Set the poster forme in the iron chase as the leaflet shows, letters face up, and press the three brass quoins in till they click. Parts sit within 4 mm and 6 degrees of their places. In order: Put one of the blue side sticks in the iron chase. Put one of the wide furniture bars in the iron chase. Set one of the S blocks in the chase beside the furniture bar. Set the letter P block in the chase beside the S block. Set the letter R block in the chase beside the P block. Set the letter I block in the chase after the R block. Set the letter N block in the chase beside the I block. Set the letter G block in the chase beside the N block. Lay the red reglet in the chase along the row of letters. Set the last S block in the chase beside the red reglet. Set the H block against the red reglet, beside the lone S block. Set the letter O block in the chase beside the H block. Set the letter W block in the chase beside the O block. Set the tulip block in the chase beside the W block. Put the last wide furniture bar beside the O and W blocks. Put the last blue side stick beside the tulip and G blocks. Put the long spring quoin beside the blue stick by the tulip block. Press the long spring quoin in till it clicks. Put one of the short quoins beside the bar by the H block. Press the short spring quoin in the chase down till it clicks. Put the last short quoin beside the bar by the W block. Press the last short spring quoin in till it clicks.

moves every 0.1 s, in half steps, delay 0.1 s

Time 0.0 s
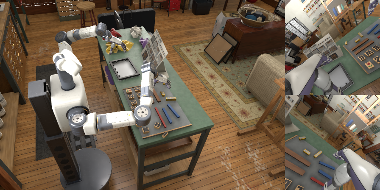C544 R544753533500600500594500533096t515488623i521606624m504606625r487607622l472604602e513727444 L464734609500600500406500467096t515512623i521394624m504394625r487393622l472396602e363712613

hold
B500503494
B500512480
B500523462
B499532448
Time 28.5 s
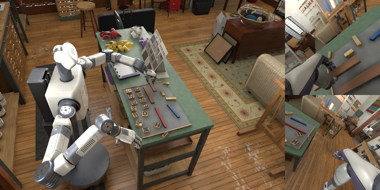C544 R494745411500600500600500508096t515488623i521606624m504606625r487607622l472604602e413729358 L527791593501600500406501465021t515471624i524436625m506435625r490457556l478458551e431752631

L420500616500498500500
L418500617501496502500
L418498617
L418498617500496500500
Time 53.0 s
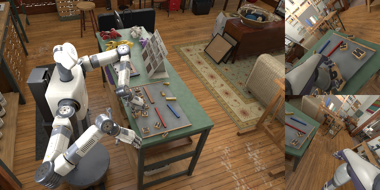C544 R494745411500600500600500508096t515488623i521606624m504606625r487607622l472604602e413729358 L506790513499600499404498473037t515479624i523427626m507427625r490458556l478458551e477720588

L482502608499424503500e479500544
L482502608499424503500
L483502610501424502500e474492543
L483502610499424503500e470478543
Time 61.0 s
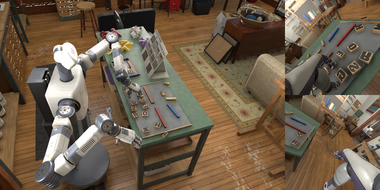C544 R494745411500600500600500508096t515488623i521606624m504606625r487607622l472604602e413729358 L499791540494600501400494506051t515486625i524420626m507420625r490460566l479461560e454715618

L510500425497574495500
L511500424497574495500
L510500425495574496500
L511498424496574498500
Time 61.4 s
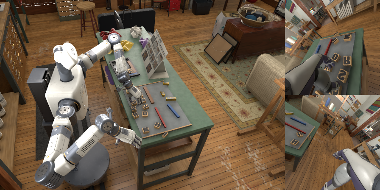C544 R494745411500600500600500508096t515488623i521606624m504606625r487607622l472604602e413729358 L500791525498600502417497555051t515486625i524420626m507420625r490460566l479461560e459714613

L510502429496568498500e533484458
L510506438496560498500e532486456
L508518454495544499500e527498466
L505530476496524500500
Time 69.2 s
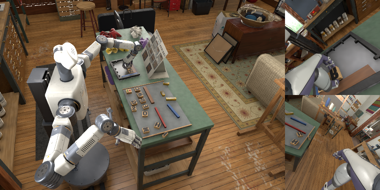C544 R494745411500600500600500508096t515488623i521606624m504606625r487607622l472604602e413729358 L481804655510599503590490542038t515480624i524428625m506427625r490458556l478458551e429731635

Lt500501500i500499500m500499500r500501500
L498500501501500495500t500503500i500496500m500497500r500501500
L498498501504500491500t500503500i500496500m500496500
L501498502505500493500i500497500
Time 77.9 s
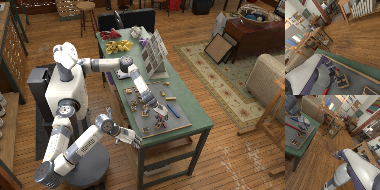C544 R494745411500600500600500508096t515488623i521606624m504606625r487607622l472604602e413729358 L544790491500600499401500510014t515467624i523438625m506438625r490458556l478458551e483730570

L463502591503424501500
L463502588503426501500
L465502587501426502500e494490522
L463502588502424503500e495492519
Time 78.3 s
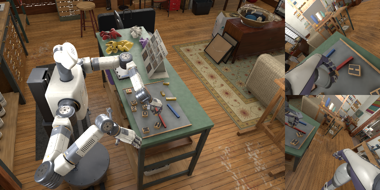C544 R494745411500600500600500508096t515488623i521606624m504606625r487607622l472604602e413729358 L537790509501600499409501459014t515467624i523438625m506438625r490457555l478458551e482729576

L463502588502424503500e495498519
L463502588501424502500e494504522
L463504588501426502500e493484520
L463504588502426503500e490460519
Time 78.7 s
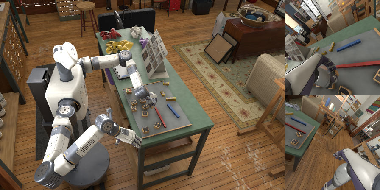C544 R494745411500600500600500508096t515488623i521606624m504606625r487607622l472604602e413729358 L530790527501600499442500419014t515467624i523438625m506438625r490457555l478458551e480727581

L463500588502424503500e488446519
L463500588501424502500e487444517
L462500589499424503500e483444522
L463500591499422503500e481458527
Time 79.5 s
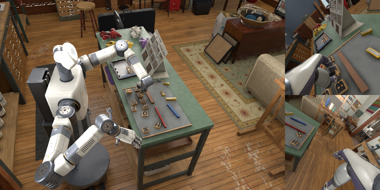C544 R494745411500600500600500508096t515488623i521606624m504606625r487607622l472604602e413729358 L515790562501600500541499409014t515467624i523438625m506438625r490457555l478458551e472713595

L465500587501426502500
L463500588501424502500
L463502588500424500500
L464500590500424500500
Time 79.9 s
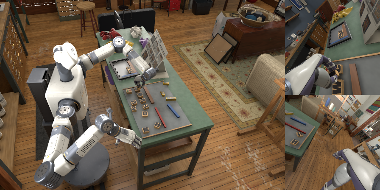C544 R494745411500600500600500508096t515488623i521606624m504606625r487607622l472604602e413729358 L508790580500600500582500442014t515467624i523438625m506438625r490457555l478458551e464715607

L463500588498426501500
L463500588498426501500e445508557
L464500586501428502500
L465500587501426502500t501486496
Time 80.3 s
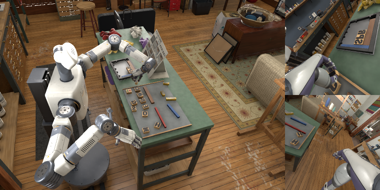C544 R494745411500600500600500508096t515488623i521606624m504606625r487607622l472604602e413729358 L501790598500600499600500491014t515467624i523438625m506438625r490457555l478458551e453717619

L465500587500428500500
L464502590500426500500
L463500588500426500500
L463500588500426500500
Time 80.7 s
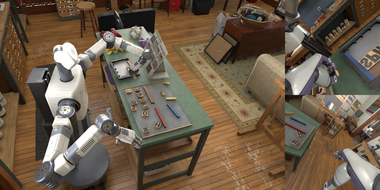C544 R494745411500600500600500508096t515488623i521606624m504606625r487607622l472604602e413729358 L494790616500600500591500542014t515467624i523438625m506438625r490457555l478458551e440721629

L464500586502426499500
L464500586502428499500
L463500588500426500500
L463500588500426500500
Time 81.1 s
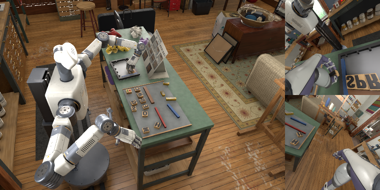C544 R494745411500600500600500508096t515488623i521606624m504606625r487607622l472604602e413729358 L486790633500600500558500581014t515467624i523438625m506438625r490457555l478458551e427724635

L463500588500426500500
L463500588500426500500
L465500587500426500500
L465502587502426499500
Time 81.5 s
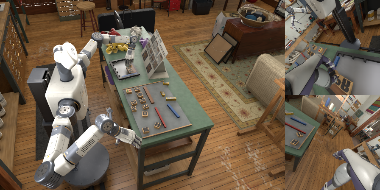C544 R494745411500600500600500508096t515488623i521606624m504606625r487607622l472604602e413729358 L479790651500600499510501600014t515467624i523438625m506438625r490457555l478458551e416728639

L467506582502432499500
L470516571500440500500
L479528552500458500500
L490538527502478499500
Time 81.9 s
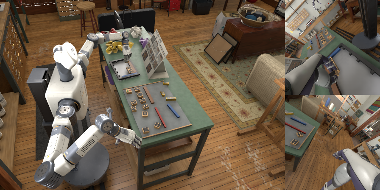C544 R494745411500600500600500508096t515488623i521606624m504606625r487607622l472604602e413729358 L473793667500600499464501593014t515467624i523438625m506438625r490457555l478458551e409730640

L498534508
L500518500
L500504500500500500500
hold
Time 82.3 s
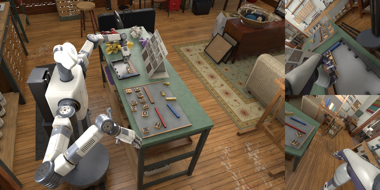C544 R494745411500600500600500508096t515488623i521606624m504606625r487607622l472604602e413729358 L472798669500600500459500591014t515467624i523438625m506438625r490457555l478458551e409731640

hold
L502506499498502501500
L502514499498504501500
L502526499
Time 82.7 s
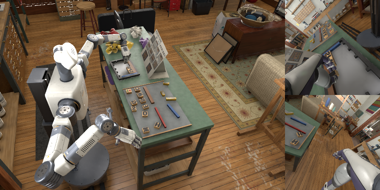C544 R494745411500600500600500508096t515488623i521606624m504606625r487607622l472604602e413729358 L472799669500600499460501592014t515467624i523438625m506438625r490457555l478458551e410731640

L502534499
L503528498
L508518498t500489497i499506498m500506498
L508510498t500496499i500502499m500502499
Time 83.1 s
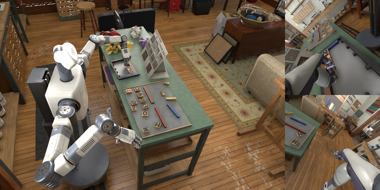C544 R494745411500600500600500508096t515488623i521606624m504606625r487607622l472604602e413729358 L472804669500600499461501592014t515467624i523438625m506438625r490457555l478458551e413733639

Lt500501500i500499500m500499500
Lt500503500i500497500m500497500
Li500497500
hold
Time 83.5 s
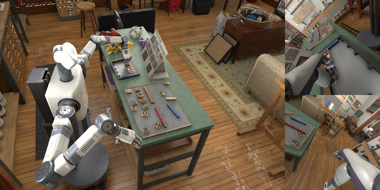C544 R494745411500600500600500508096t515488623i521606624m504606625r487607622l472604602e413729358 L473805668500600499461501592019t515469624i523436625m507436625r490457555l478458551e414733639

Lt500502500i500500501r500501502l500501501
Lr500502506l501502505
Lr500501504l500501504
Li500500499r500503504l500500504
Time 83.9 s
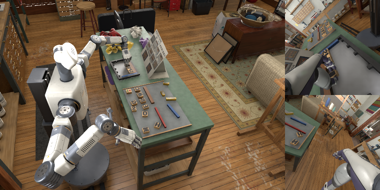C544 R494745411500600500600500508096t515488623i521606624m504606625r487607622l472604602e413729358 L473805668500600499461501592021t515471624i524435626m507435625r490459560l478460554e414733639

L500486500m500499500r500502504l500501504
L500460500i500499500l501501504
L503430489t500503500i500496500m500497500
L509404467499498498500r500500502
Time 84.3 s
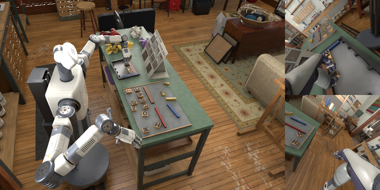C544 R494745411500600500600500508096t515488623i521606624m504606625r487607622l472604602e413729358 L473798668500600499461501592024t515472624i524434625m507434625r490461564l479461559e410731640

L517402434500496500500t500509500i500492500m500492500l500500501
L526422402498492501500r500499501
L535450380500492500500t500511500i500490500m500490500r500499501
L537470369500490500500m500493500
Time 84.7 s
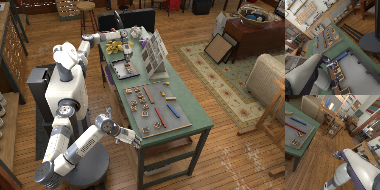C544 R494745411500600500600500508096t515488623i521606624m504606625r487607622l472604602e413729358 L478782650500600499457501590042t515482624i524425625m507425625r490460566l478461560e399731640

L539484364500490500500
L538494362498490501500
L539498360497490499500
L539502360497490499500
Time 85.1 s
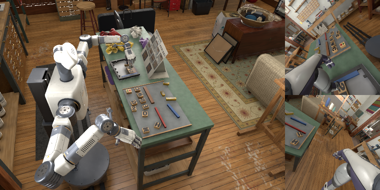C544 R494745411500600500600500508096t515488623i521606624m504606625r487607622l472604602e413729358 L486780623500600500451500587051t515486624i524420625m507420625r490460566l478461560e397732640

L540502361499492498500
L538502362500492500500
Re500502500 L540502361498490501500e558474496
L539502360498490501500e572468493
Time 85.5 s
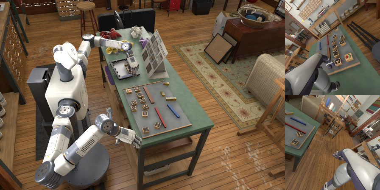C544 R494745411500600500600500508096t515488623i521606624m504606625r487607622l472604602e413729358 L493780595500600500445500584051t515486624i524420625m507420625r490460566l478461560e405729640

L539500364499490498500e578462487
Re497498502 L538502362499490498500
L536502375500492500500
L531502390498494501500
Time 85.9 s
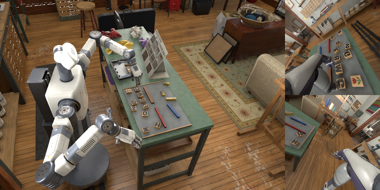C544 R494745411500600500600500508096t515488623i521606624m504606625r487607622l472604602e413729358 L501779568500600500440500580051t515486624i524420625m507420625r490460566l478461560e423720636

L526504406498494501500e578462464
L519502422e565420453
L514500445499496498500e551386440
L511498463501496497500e537386437
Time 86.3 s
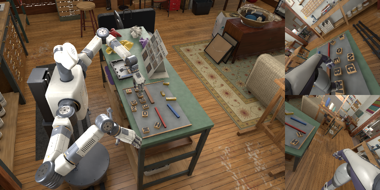C544 R495745411500600500600500508096t515488623i521606624m504606625r487607622l472604602e413730358 L505780552499600500438500578051t515486624i524420625m507420625r490460566l478461560e437705627

L509500472502496499500e531414442
L506500483500498500500e519454466
hold
hold
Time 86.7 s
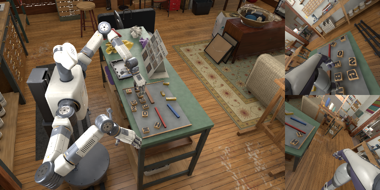C544 R494745411500600500600500508096t515488623i521606624m504606625r487607622l472604602e413729358 L507780548500600500436500577051t515486624i524420625m507420625r490460566l478461560e441694619

hold
hold
L501500497
L502498492497500499500
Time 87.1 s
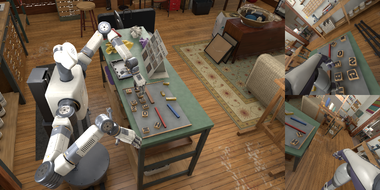C544 R494745411500600500600500508096t515488623i521606624m504606625r487607622l472604602e413729358 L507780548500600500436500577051t515486624i524420625m507420625r490460566l478461560e441694619

L504494479492502498500e506500494
L506488466488504495500e509500492
L509480451483506494500e515500489
L512474437477506492500e519502489
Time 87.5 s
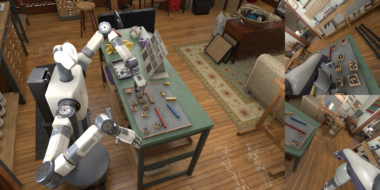C544 R494745411500600500600500508096t515488623i521606624m504606625r487607622l472604602e413729358 L508777542502600492438508578051t515486624i524420625m507420625r490460566l478461560e443694618

L519468429473504490500e524504486
L524462421470502488500e527506482
L528456417469500486500e528506481
L531452415468496484500e532508479
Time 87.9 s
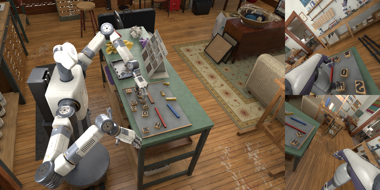C544 R494745411500600500600500508096t515488623i521606624m504606625r487607622l472604602e413729358 L513770525510596473441528576051t515486624i524420625m507420625r490460566l478461560e448694614

L537448416465492483500
L540450421468486484500e536514474
L545454430470480485500e537514472
L551460436474472487500e541516467
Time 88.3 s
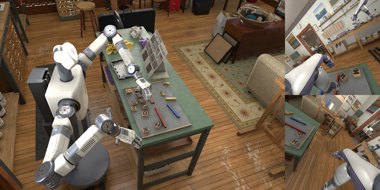C544 R494745411500600500600500508096t515488623i521606624m504606625r487607622l472604602e413729358 L521759509523586454440549563051t515487624i524420625m507420625r490460566l478461560e455696609

L551470445481468490500e543520466
L548484458488466495500e539522468
L540500470494464501500e538524466
L531514477500464507500e536526467
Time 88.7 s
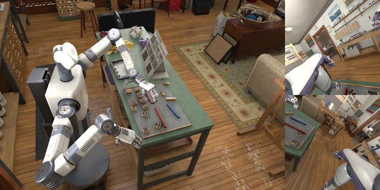C544 R494745411500600500600500508096t515488623i521606624m504606625r487607622l472604602e413729358 L531755500536581453429557542051t515487624i524420625m507420625r490460566l478461560e463700602

L520528483508464514500e535526465
L508540491516468519500e533526465
L494548494520472523500e529526467
L482552497522476526500e528524468
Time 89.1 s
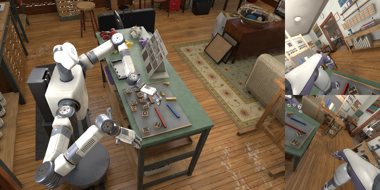C544 R494745411500600500600500508096t515488623i521606624m504606625r487607622l472604602e413729358 L533763498535588469415544529051t515487624i524420625m507420625r490460566l478461560e470705595

L471554498524482530500e524522470
L462552499524488533500e521520472
L458546499523492531500e518522476
L455538498522496529500e516520477
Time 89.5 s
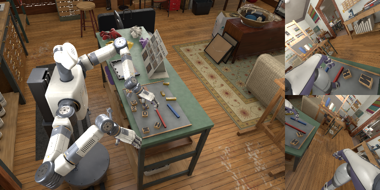C544 R494745411500600500600500508096t515488623i521606624m504606625r487607622l472604602e413729358 L526774498517598487405520525051t515487624i524420625m507420625r490460566l478461560e474710590

L458532499520498526500e513514479
L462526499517500520500e511510482
L471518498512502516500e507510489
L481510499507502512500
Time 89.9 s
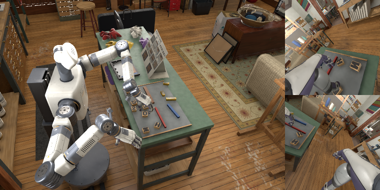C544 R494745411500600500600500508096t515488623i521606624m504606625r487607622l472604602e413729358 L517779499503600498404503526051t515487624i524420625m507420625r490460566l478461560e476713586

L491504501
hold
hold
L501500497500498500500
L504500484500488500500
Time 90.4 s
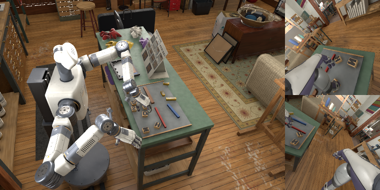C544 R494745411500600500600500508096t515488623i521606624m504606625r487607622l472604602e413729358 L516780499500600500404500527051t515487624i524420625m507420625r490460566l478461560e476713586

L509500467500476500500
L514500445502460499500
L518504432502446499500
L519522422500440500500e525514368
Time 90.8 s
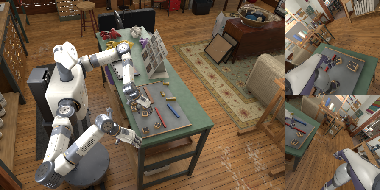C544 R494745411500600500600500508096t515488623i521606624m504606625r487607622l472604602e413729358 L518780491500600500400500507051t515487624i524420625m507420625r490460566l478461560e481713571

L519544424500442500500e519542378
L514564448502460499500e515576410
L507570473501478497500e510594457
L503560494499492498500e506584490
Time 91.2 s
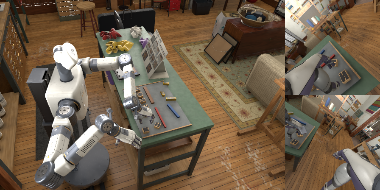C544 R494745410500600500600500508096t515488623i521606624m504606625r487607622l472604602e413729358 L521789478500600501404500473051t515487624i524420625m507420625r490460566l478461560e484726552

L500542500e501562502
L498522501e500536500
L499508498
hold
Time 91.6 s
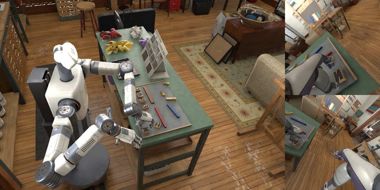C544 R494745411500600500600500508096t515488623i521606624m504606625r487607622l472604602e413728358 L521797478500600500404500471051t515487624i524420625m507420625r490460566l478461560e484735552

hold
hold
L498514501e499520503
L497528499t500493500i500505500m500505500e497546499
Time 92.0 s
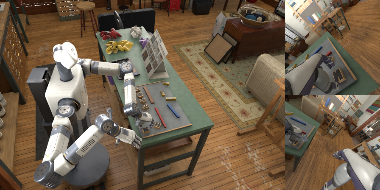C544 R494745411500600500600500508096t515488623i521606624m504606625r487607622l472604602e413729358 L522797478500600500404500471051t515487624i524420625m507420625r490460566l478461560e484736552

L497534499e496550498
L500528500i500505500m500505500e496536498
L500518500t500496500i500505500m500505500e498520497
L500508500t500501500
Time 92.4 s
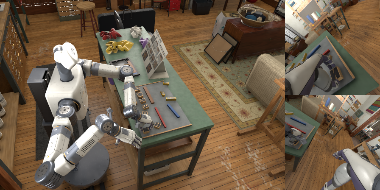C544 R494745411500600500600500508096t515488623i521606624m504606625r487607622l472604602e413729358 L521803478500600500404500471041t515481624i524425625m507425625r490460566l478461560e483744552

Lt501496500i500501500m500501500
Lt501489498i500503499m499503499r500500498l501500498
Lt502481496i499505499m499505498r500500497
Li499507499m499507498r500500497l501500497
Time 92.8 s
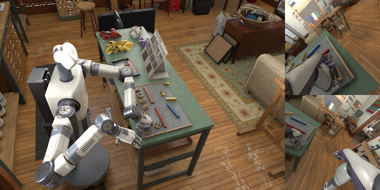C544 R494745411500600500600500508096t515488623i521606624m504606625r487607622l472604602e413729358 L521803478500600500404500471039t515480624i524426625m506426625r490460565l479461559e483744552

Lt501483497i499509499m500509498r500500497
Lr500500497l501500497
Lr500500497
Lt501483496r500500497l500500498
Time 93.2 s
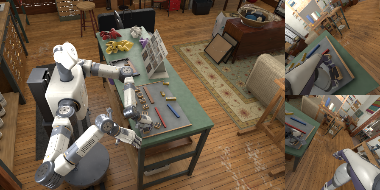C544 R494745411500600500600500508096t515488623i521606624m504606625r487607622l472604602e413729358 L521803478500600500404500471038t515479624i523427625m506427625r490460561l479461555e483744552

Lr500499497l500500498
L500488500e500502500
L500462500r500499498l500499498e501496502
L494442522e503482529
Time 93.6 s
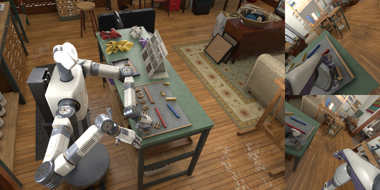C544 R494745411500600500600500508096t515488623i521606624m504606625r487607622l472604602e413729358 L521802478500600500404500471037t515479624i523427626m506427625r491459558l479461553e483744553

L486436559502498499500e502468563
L476450597r499499499l500499499
L469474622501498497500
L466494636e474494631
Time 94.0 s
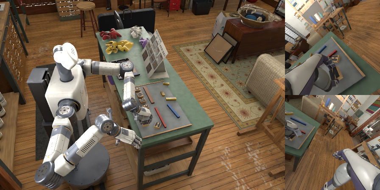C544 R494745411500600500600500508096t515488623i521606624m504606625r487607622l472604602e413729358 L518791491501600501405501470037t515479624i523427626m506427625r490458557l478459551e483739570

L465502638502498499500t500483496r500498499e463492635
L464500637502496499500e452492632
L464500637e439494630
Re497496499 L464500637502498499500e427494628
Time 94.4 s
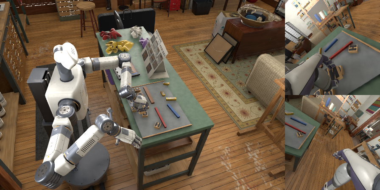C544 R494745411500600500600500508096t515488623i521606624m504606625r487607622l472604602e413730358 L511790518503600501405503469037t514479624i523427626m506427625r490457556l478459551e474738596

L465500638502498499500e411490626
L464502637501496497500e396498620
L464502637e382504611
L464500637502498499500e369496601
